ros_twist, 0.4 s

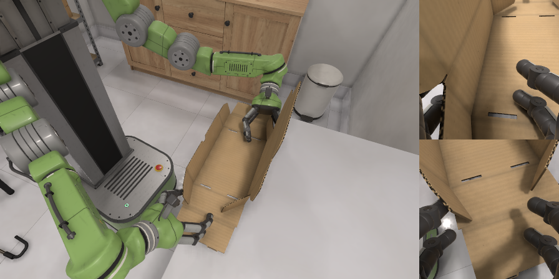R 572 -147 812, 13 76 -64, 98 -18 -1, 78, tips 18 -47 147, 18 47 147, -18 46 146, -18 -46 147. L 629 156 814, 27 -87 -41, -96 -25 -11, 54, tips 18 35 147, 18 -35 146, -18 -35 146, -18 35 147. Base. Camera 716 -317 1383, -30 53 -79, 86 52 2

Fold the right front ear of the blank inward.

right_twist: {linear: {x: 0.073, y: 0.085, z: 0.003}, angular: {x: 0.07, y: -0.01, z: 0.37}}
right_gripper: {position: 0.077}
right_thumb: {thumb_x: 0.000, thumb_y: 0.000, thumb_z: 0.000}
right_index: {index_x: 0.000, index_y: 0.000, index_z: 0.000}
right_middle: {middle_x: 0.000, middle_y: 0.000, middle_z: 0.000}
right_ring: {ring_x: 0.000, ring_y: 0.000, ring_z: 0.000}
left_twist: {linear: {x: 0.001, y: 0.000, z: -0.001}, angular: {x: 0.00, y: 0.00, z: 0.00}}
left_gripper: {position: 0.039}
left_thumb: {thumb_x: 0.000, thumb_y: 0.000, thumb_z: 0.000}
left_index: {index_x: 0.000, index_y: 0.000, index_z: 0.000}
left_middle: {middle_x: 0.000, middle_y: -0.002, middle_z: 0.000}
left_ring: {ring_x: 0.000, ring_y: 0.000, ring_z: 0.000}
cmd_vel: {linear: {x: 0.000, y: 0.000}, angular: {z: 0.000}}
